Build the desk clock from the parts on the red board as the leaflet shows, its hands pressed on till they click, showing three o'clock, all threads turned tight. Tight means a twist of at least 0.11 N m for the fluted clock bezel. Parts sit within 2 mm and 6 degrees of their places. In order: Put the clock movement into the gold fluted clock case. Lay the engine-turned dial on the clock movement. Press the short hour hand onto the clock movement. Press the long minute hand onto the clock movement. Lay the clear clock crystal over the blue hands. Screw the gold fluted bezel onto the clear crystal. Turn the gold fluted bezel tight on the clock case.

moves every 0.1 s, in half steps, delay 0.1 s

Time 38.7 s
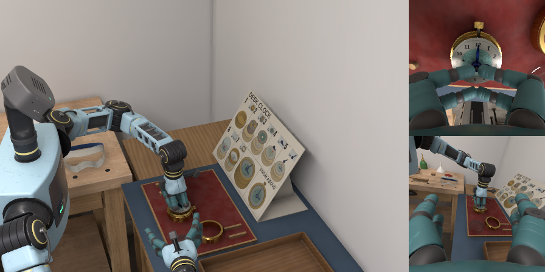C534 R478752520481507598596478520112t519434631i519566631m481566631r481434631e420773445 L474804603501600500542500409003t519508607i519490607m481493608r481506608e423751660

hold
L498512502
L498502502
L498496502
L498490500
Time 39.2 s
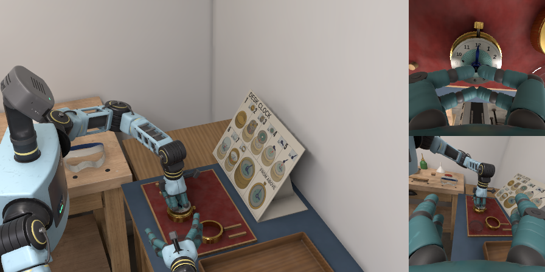C534 R479752520481507598596478520112t519434631i519566631m481566631r481434631e420773445 L474804603501600500542500409003t519508607i519490607m481493608r481506608e423751660

hold
hold
L498496500
L498498500
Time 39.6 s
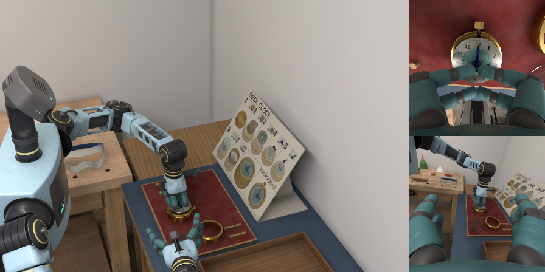C534 R479752520481507598596478520112t519434631i519566631m481566631r481434631e420773445 L474803603500600500542500409002t519509609i519490609m481493608r481506608e423751660

L498500500
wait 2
Lr500498499
L498502500t500499500i500501499m500501500r500499500
Lt500501500i500499500m500499500r500501500
L498500500t500503500i500497500m500497500r500503500
Lt500506500i500494500m500495500r500505500
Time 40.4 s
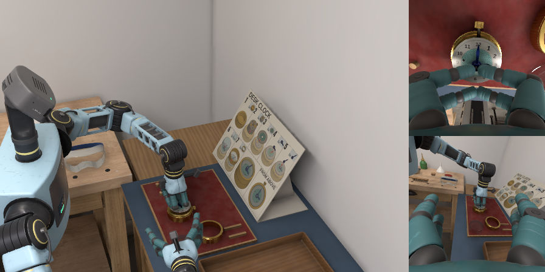C534 R479752520481507598596478520112t519434631i519566631m481566631r481434631e420773445 L474803603500600500541500409003t519509608i519490608m481493608r481507608e423751660

L500494498t500508500i500490500m500491500r500510500
L502468482i500494501m500492501r500509501
L505446459m500494501
L514448420
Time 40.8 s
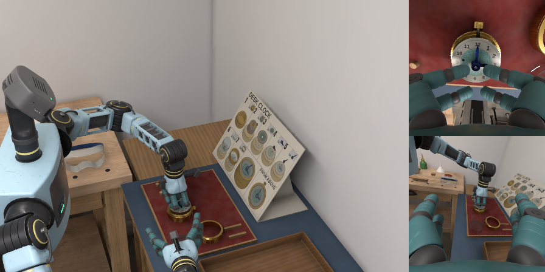C534 R479752520481507598596478520112t519434631i519566631m481566631r481434631e420773445 L474801601500600500541500409018t519517609i519482609m481485608r481516609e425750659

L519468385500498500500
L524486362m500499500
L525494355500496500500
L521500370
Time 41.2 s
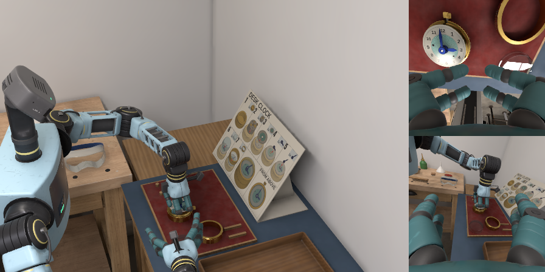C534 R479752520481507598596478520112t519434631i519566631m481566631r481434631e420773445 L477796586500600500542500409019t519517609i519482610m481483609r481517609e434751649

L514504395
L507504434
hold
hold
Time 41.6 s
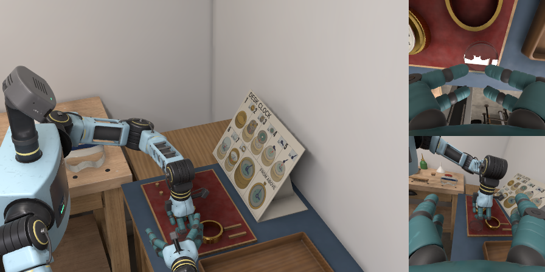C534 R479752520481507598596478520112t519434631i519566631m481566631r481434631e419773445 L480796566499600501543501410019t519517609i519482610m481482609r481517609e444752632

hold
hold
hold
hold
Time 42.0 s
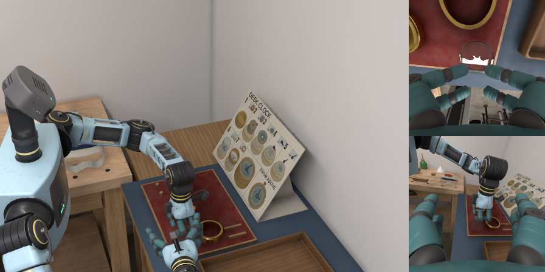C534 R479752520481507598596478520112t519434631i519566631m481566631r481434631e419773445 L480796566500600500543500410019t519517609i519482610m481482609r481517609e444752632

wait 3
Lt500502503i500498502m500498503r500502503
L498500502t500512514i500489513m500488514r500512514
Lt500528521i500471521m500470521r500530521
Lt500538519i500459519m500459519r500541519
L498498502t500536509i500463510m500463510r500537510
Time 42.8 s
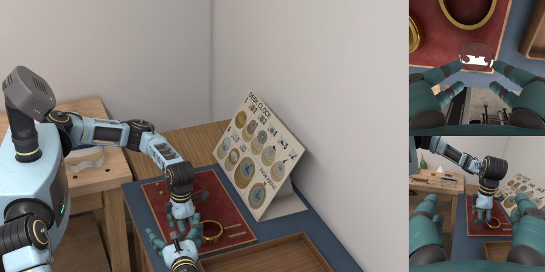C534 R479752520481507598596478520112t519434631i519566631m481566631r481434631e419773445 L480796566500600500543500410054t519536626i519466625m481466625r481534625e444753632

Li500479503m500479503r500521503
Lt500510499i500489499m500488499r500512499
Lm500495500
Lt500501500m500497500
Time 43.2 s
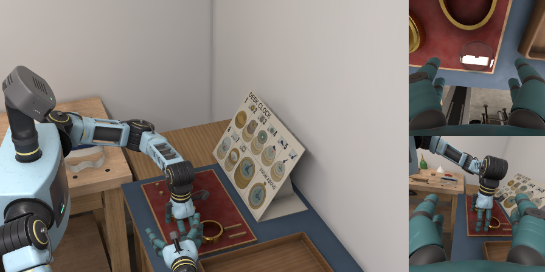C534 R479752520481507598596478520112t519434631i519566631m481566631r481434631e419773445 L480796566500600500543500410112t519565631i519436631m481435631r481565631e444752632

L498512502t500488500i500512500m500512500r500488500
L503534504m500512500
L503554506t500489500i500512500m500511500r500488500
L503562504t500489499i500511499m500510499r500489499
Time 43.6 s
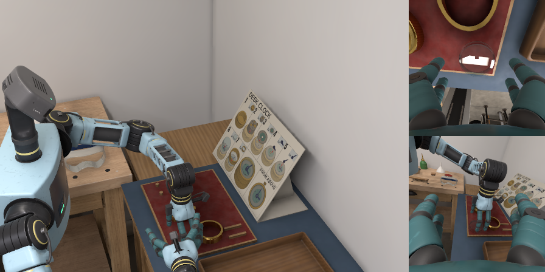C534 R479752520481507598596478520112t519434631i519566631m481566631r481434631e419773445 L481800566500600500543500410091t519554631i519447631m481445631r481554631e443754632

L498556502t500489500i500511500m500511500r500489500
L498540502t500488500i500511500m500511500r500488500
L498522500500500498500t500488500i500512500m500512500r500488500
L498510502t500488500i500512500m500511500r500488500
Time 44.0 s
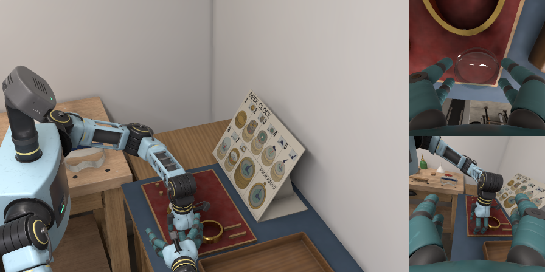C534 R479752520481507598596478520112t519434631i519566631m481566631r481434631e419773445 L481808566499600500543500410069t519542631i519457631m481455631r481543631e442756632

Lt500490500i500511500m500511500r500488500
Lt500499500i500501500m500501500r500499500
Lt500496499i500507499m500507499r500493499
Lt500492498i500514498m500514498r500487498
Lt500488498i500519497m500518497r500482497
Lm500517498
hold
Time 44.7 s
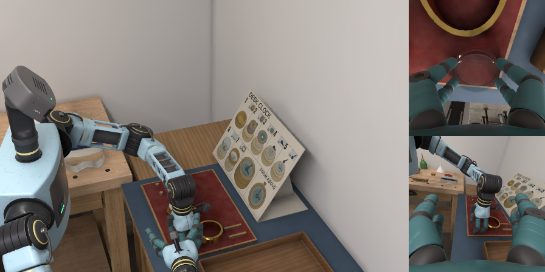C534 R479752520481507598596478520112t519434631i519566631m481566631r481434631e419773445 L481809566500600500543500410056t519535631i519463631m481462631r481537631e442757632

hold
L498458502500498500500
L497418506500492500500
L496398531500458500500
L492410560500420500500e492462545
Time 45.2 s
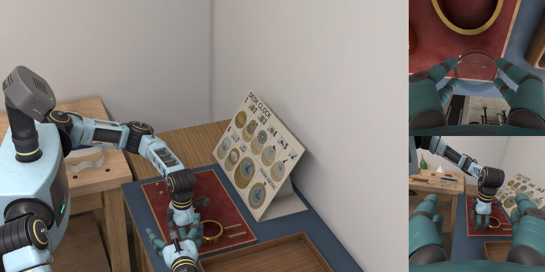C534 R479752520481507598596478520112t519434631i519566631m481566631r481434631e419773445 L481801567500600500546500411056t519535631i519463631m481462631r481537631e442755633

L489440586500388502500e476468566
L489468598500370502500e465480571
L487488603500364502500
L487498603502362502500
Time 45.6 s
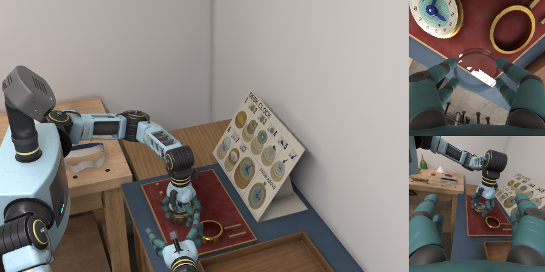C534 R479752520481507598596478520112t519434631i519566631m481566631r481434631e419773445 L480791582501600499593499464056t519535631i519463631m481462631r481537631e437750645

L487500603502360502500
L487502601502364502500
L488512592500376502500
L490520578500396502500
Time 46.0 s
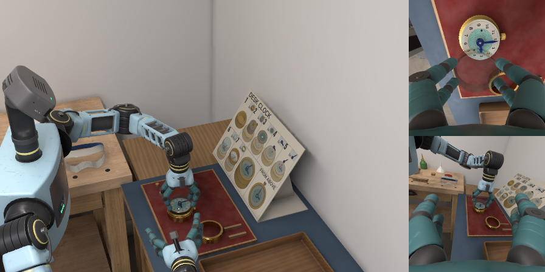C534 R479752520481507598596478520112t519434631i519566631m481566631r481434631e419773445 L478792599500600500591500541056t519535631i519463631m481462631r481537631e428750656

L493518551502430502500
hold
L497502506502488500500
L498500500
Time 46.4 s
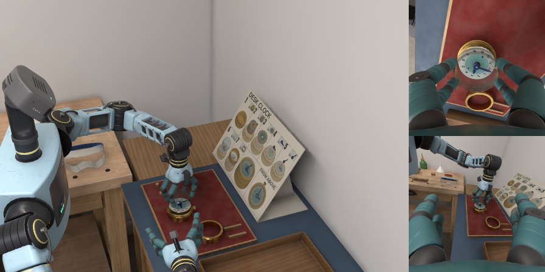C534 R479752520481507598596478520112t519434631i519566631m481566631r481434631e419773445 L478794605500600500575500566056t519535631i519463631m481462631r481537631e424751659

hold
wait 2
L500500500
L500504500
L500508500
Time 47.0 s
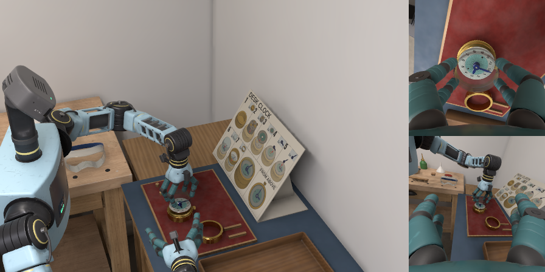C534 R479752520481507598596478520112t519434631i519566631m481566631r481434631e419773445 L478794605500600500575500566056t519535631i519463631m481462631r481537631e424751659

L498510500
L498512500
L498512500
L498514500
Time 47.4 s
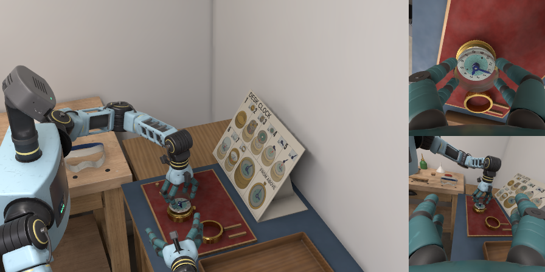C534 R479752520481507598596478520112t519434631i519566631m481566631r481434631e419773445 L478796605500600500575500566056t519535631i519463631m481462631r481537631e424751659

L498514500
L498514500
L498512500
L498512500
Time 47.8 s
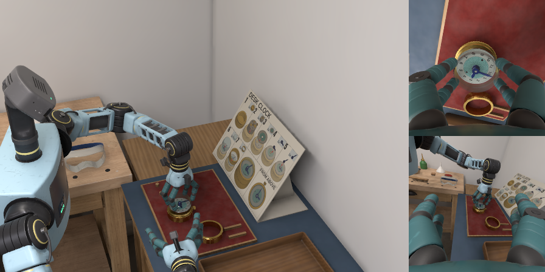C534 R479752520481507598596478520112t519434631i519566631m481566631r481434631e419773445 L478799605500600500575500566056t519535631i519463631m481462631r481537631e424752659

L498512500
hold
hold
hold
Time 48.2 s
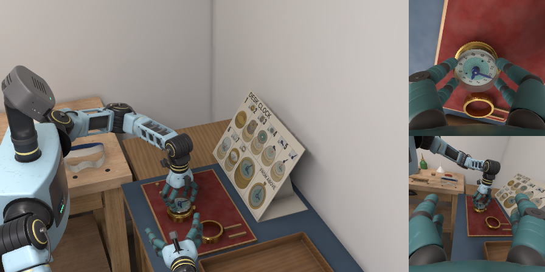C534 R478752520481507598596478520112t519434631i519566631m481566631r481434631e420773445 L478799605499600500575500566055t519535631i519464631m481462631r481537631e424752659

L496504501
L496500501
hold
hold
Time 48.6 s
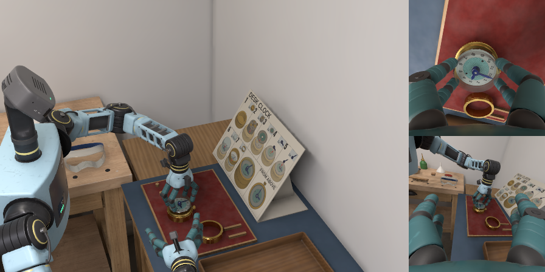C534 R479752520481507598596478520112t519434631i519566631m481566631r481434631e420773445 L478799605499600500575500566055t519535631i519464631m481462631r481537631e424752659

L498502500500500498500
hold
L498502502
hold
hold
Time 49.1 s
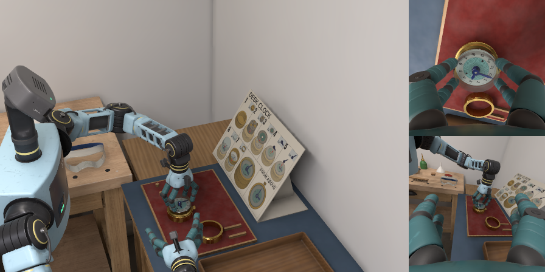C534 R479752520481507598596478520112t519434631i519566631m481566631r481434631e419773445 L478799605500600500575500566055t519535631i519464631m481462631r481537631e424752659

L496502501
L496504501
L498508500
hold
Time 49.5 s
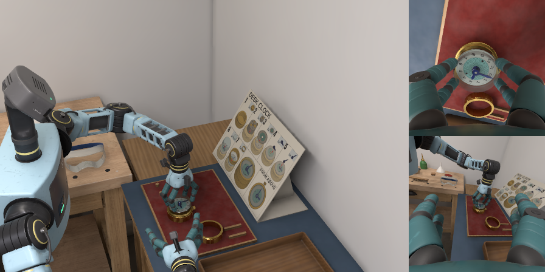C534 R479752520481507598596478520112t519434631i519566631m481566631r481434631e419773445 L478799605500600500575500566055t519535631i519464631m481462631r481537631e424752659

hold
hold
L498502500
L498498500
L498494500
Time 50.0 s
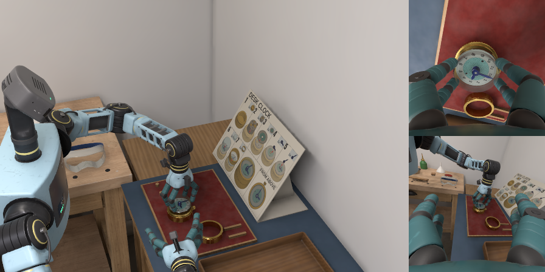C534 R479752520481507598596478520112t519434631i519566631m481566631r481434631e420773445 L478799605499600500575501566055t519535631i519464631m481462631r481537631e424752659

L498492500
L496494501
hold
hold
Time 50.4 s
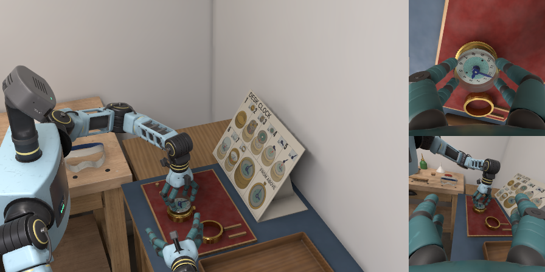C534 R479752520481507598596478520112t519434631i519566631m481566631r481434631e419773445 L478799605500600500575500566056t519535631i519463631m481462631r481537631e424752659

hold
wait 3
L496502501
L496506501
L498510500
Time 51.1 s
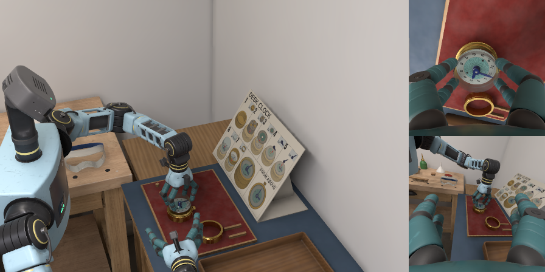C534 R479752520481507598596478520112t519434631i519566631m481566631r481434631e419773445 L478799605500600500575500566056t519535631i519463631m481462631r481537631e423752659

L498510500
hold
hold
hold
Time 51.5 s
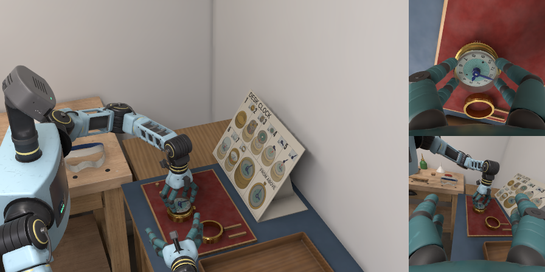C534 R479752520481507598596478520112t519434631i519566631m481566631r481434631e419773445 L478800605500600500575500566056t519535631i519463631m481462631r481537631e423752659

L498498500t500495499i501509499m501508499r501491499
Lt500499500i500499500m500499500r500499500
Lt500502500i500498500m500498500r500502500
Lt500504500i500496500m500496500r500504500
Lt500512500i500491500m500490500r500511500
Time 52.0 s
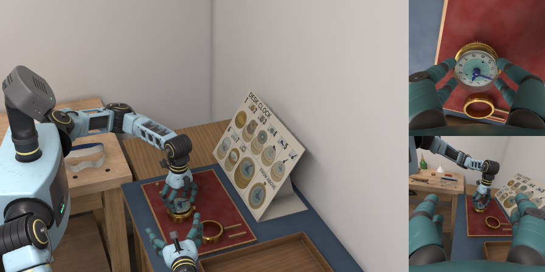C534 R479752520481507598596478520112t519434631i519566631m481566631r481434631e419773445 L478800605500600500575500566059t519537631i519461631m481459631r481538631e423752659

L500494498t500521500i500480500m500480500r500521500
L512474484500492500500t500517500i500484500m500486500r500516500
L530454468500480500500i500490500
L559460440500462500500
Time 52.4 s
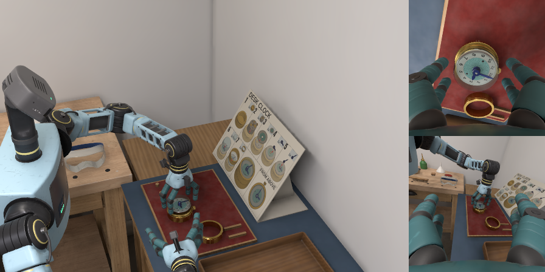C534 R479752520481507598596478520112t519434631i519566631m481566631r481434631e419773445 L479798604500600500573500568095t519556631i519445631m481444631r481555631e426752657

L584482414500446500500
L600504398500436500500
L601518394500434498500
L580534415502446498500
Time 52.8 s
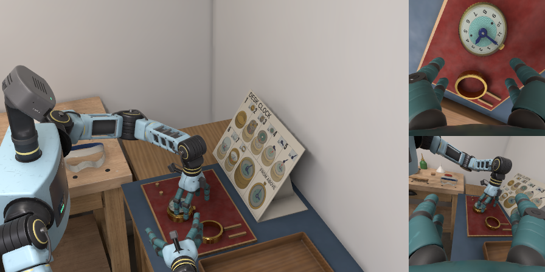C534 R479752520481507598596478520112t519434631i519566631m481566631r481434631e420773445 L493795590499600500550501587097t519557631i519444631m481443631r481557631e440753640

L553546441501462496500
L526538470501478496500
L511522489499490496500
hold
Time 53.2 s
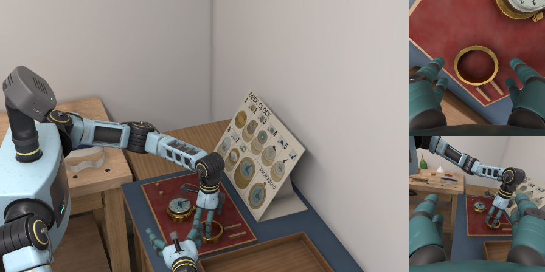C534 R479752520481507598596478520112t519434631i519566631m481566631r481434631e419773445 L502801580499600501530500595097t519557631i519443631m481443631r481557631e444754630

hold
hold
hold
L498516500t499494500i500504500m500505500r500495500
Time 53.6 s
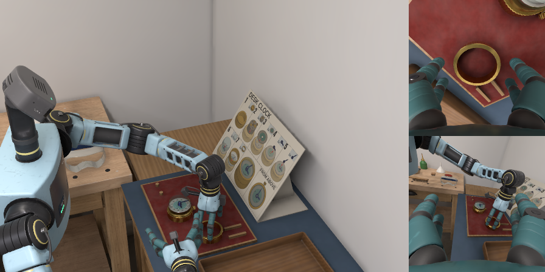C534 R479752520481507598596478520112t519434631i519566631m481566631r481434631e419773445 L502802580500600500529500596097t519557631i519443631m481443631r481557631e444754630

L498532500
L498540500t500494500i500504500m500505500r500495500
L498534502t500494500i500504500m500505500r500495500
L498522502t500494500i500505500m500505500r500495500
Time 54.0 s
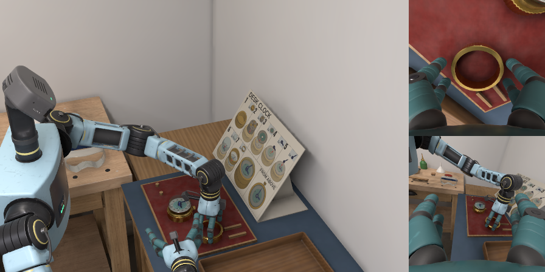C534 R479752520481507598596478520112t519434631i519566631m481566631r481434631e419773445 L502807580500600500529500596086t519550631i519448631m481448631r481552631e443756629

Lt500494500m500505500r500495500
Lt500494500i500505500m500505500r500495500
Lt500499501i500505500m500505500r500495500
Li500505500m500505500r500495500
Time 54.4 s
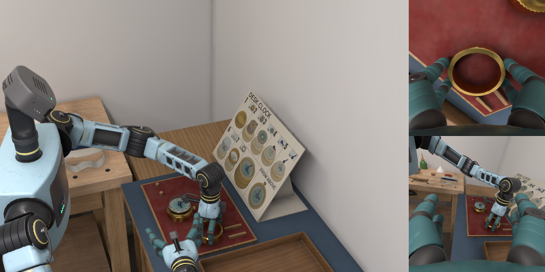C534 R479752520481507598596478520112t519434631i519566631m481566631r481434631e419773445 L502809580500600500529500596077t518545631i519452631m481453631r481547631e443757629

Li500505500m500501500r500495500
Lt500495500m500505500r500495500
Lt500488499i500514500m500515500r500485500
Lt500482498i500524498m500526498r500475498
Lt500481498i500527497m500528497r500472497
Li500527497
Lt500483499m500528497
Lr500474497
Li500527497
L498480500
L498446500
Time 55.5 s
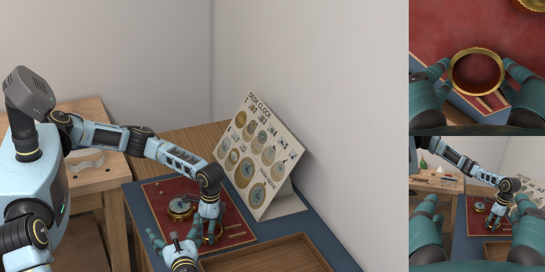C534 R479752520481507598596478520112t519434631i519566631m481566631r481434631e419773445 L502809580500600500529500596072t519543631i519455631m481455631r481543631e443757629

L489416511500492500500
L471400528500478500500
L446414551500460500500e479472567
L423442575500442500500e458480592
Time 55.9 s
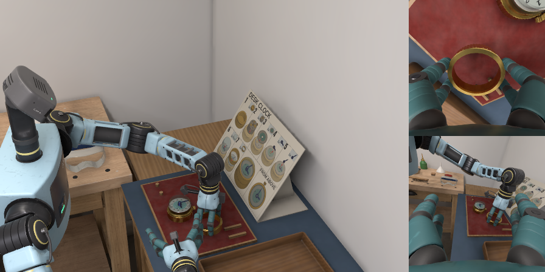C534 R479752520481507598596478520112t519434631i519566631m481566631r481434631e419773445 L500796582501600500522500597072t519543631i519455631m481455631r481543631e442752635

L409474591500430502500e437492603
L402492596501424504500
L409502589501430504500
L425512572501442504500
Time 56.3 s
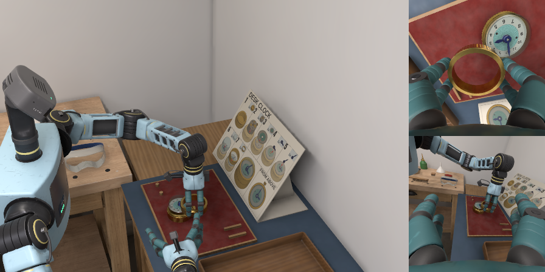C534 R479752520481507598596478520112t519434631i519566631m481566631r481434631e419773445 L486791597501600500484500599072t519543631i519455631m481455631r481543631e431752652

L448514549500460502500
L471510526500478502500
hold
L494500503
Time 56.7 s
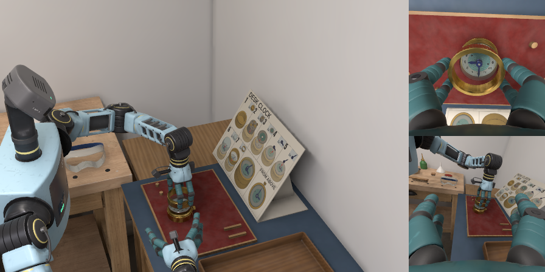C534 R479752520481507598596478520112t519434631i519566631m481566631r481434631e419773445 L478793605501600500462501593072t519543631i519455631m481455631r481543631e424752658

hold
hold
hold
hold
hold
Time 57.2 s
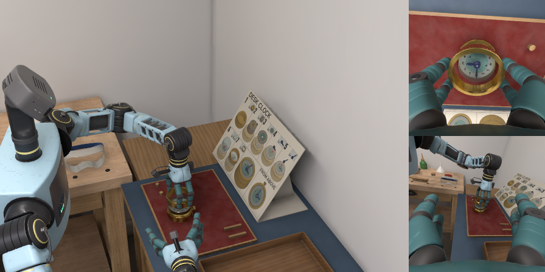C534 R479752520481507598596478520112t519434631i519566631m481566631r481434631e419773445 L478794605500600500462500592072t519543631i519455631m481455631r481543631e424752658

L498500502
L498504502
L498508502
L498510500
L498510500
L496510501
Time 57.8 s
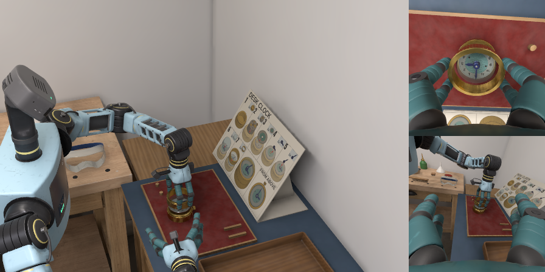C534 R479752520481507598596478520112t519434631i519566631m481566631r481434631e419773445 L478795605500600500462500592072t519543631i519455631m481455631r481543631e424752658

L496510501
L496510501
L498510500
L498512500
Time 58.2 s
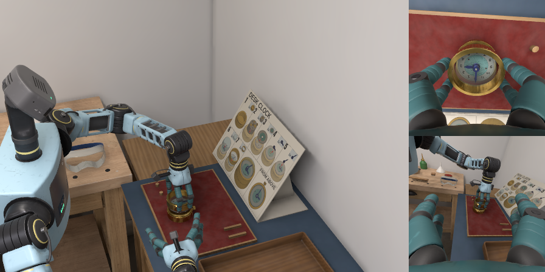C534 R479752520481507598596478520112t519434631i519566631m481566631r481434631e419773445 L478797605500600500462500592072t519543631i519455631m481455631r481543631e423753658

L498512500
L498512500
L498510500
L498510500
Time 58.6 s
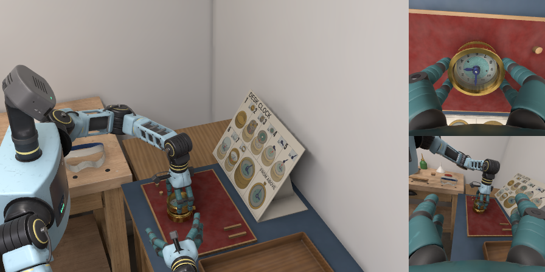C534 R479752520481507598596478520112t519434631i519566631m481566631r481434631e419773445 L478800605500600500462500592072t519543631i519455631m481455631r481543631e423754658

L498512500
L498516500
L498518500
L498498502
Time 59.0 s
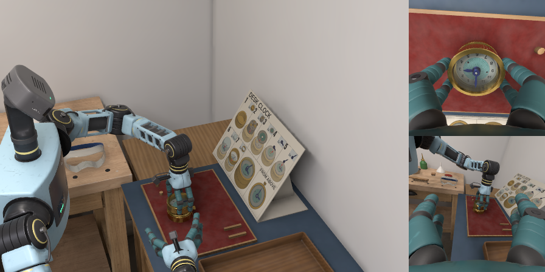C534 R478752520481507598596478520112t519434631i519566631m481566631r481434631e419773445 L478800605501600499462501592072t519543631i519455631m481455631r481543631e423754659

hold
hold
Lt499483499i501527498m501528497r501474497
Li501527498m501528497r501474497
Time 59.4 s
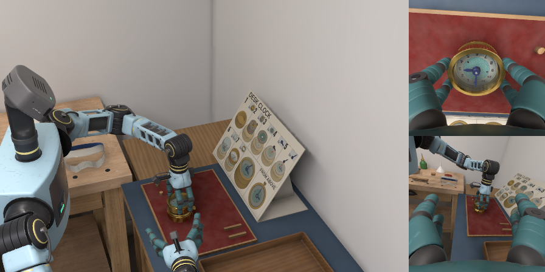C534 R479752520481507598596478520112t519434631i519566631m481566631r481434631e420773445 L478800605500600499462501592072t519543631i519455631m481456631r481543631e423754659

Li501527498m501528497r501474497
Li501527497m501527497r501474497
L498500498i501527497m501527497r501474497
Li501527497m501527497r501474497
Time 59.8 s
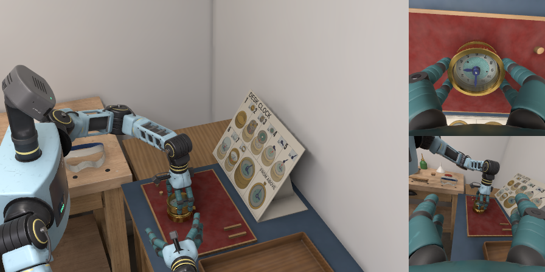C534 R479752520481507598596478520112t519434631i519566631m481566631r481434631e419773445 L478800605500600500462500592072t519543631i519455631m481455631r481543631e423754658

Li501527497m501528497r501474497
Li501527497m501528497r501474497
L498500500i501527497m501528497r501474497
Li501527497m501527497r501474497
L496500503i501527497m501527497r501474497
Li501527497m501528497r501474497
L496500501i501527497m501528497r501474497
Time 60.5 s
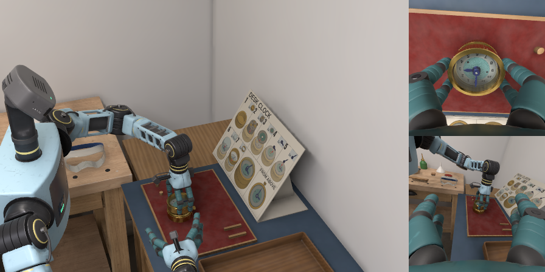C534 R479752520481507598596478520112t519434631i519566631m481566631r481434631e419773445 L478800605500600500462500592072t519543631i519455631m481455631r481543631e423754659

L496500499i501527497m501527497r501474497
L498504498i501527497m501527497r501474497
L498506498i501527497m501527497r501474497
L498510500i501527497m501527497r501474497
L498512500i501527497m501528497r501474497
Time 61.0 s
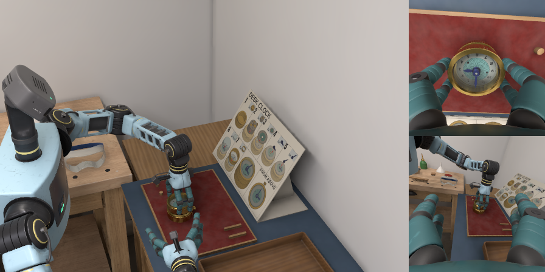C534 R479752520481507598596478520112t519434631i519566631m481566631r481434631e419773445 L478800605501600499462501592072t519543631i519455631m481455631r481543631e423754658

L498516502i501527497m501527497r501474497
L498518502i501527497m501527497r501474497
L498498502i501527497m501528497r501474496
L498498502502500502500i501527497m501527497r501474496
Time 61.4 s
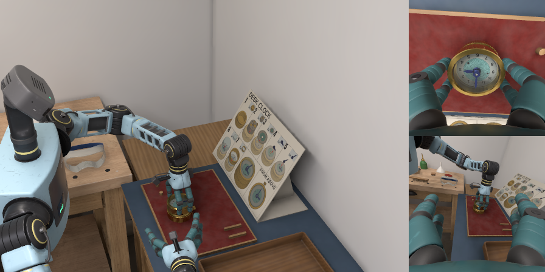C534 R478752520481507598596478520112t519434631i519566631m481566631r481434631e419773445 L478800605501600498462502592072t519543631i519455631m481455631r481543631e422754659

Li501527497m501527497r501474496
Li501527498m501528497r501474497
Li501527498m501528497r501474497
L498500500i501527498m501527497r501474497
